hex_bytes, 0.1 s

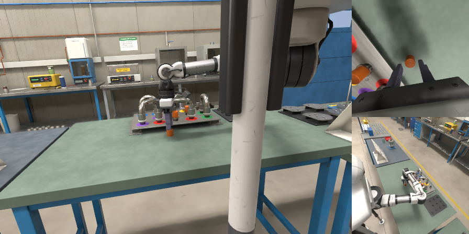R -44 264 772, 0 100 1, -9 1 -100, 42. Base. Camera 313, -2 29 96, 100 6 0

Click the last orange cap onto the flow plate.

7FF80083C8008008009E8800800800
